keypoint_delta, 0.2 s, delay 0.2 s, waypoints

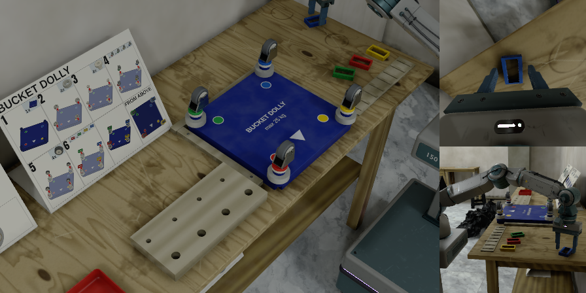R 340 1173 1745, 0 100 0, 39 0 -92, 61. Base. Camera 1200, 1 72 69, 100 -1 0

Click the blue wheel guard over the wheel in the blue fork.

R498511498502499503501500503 B499500500
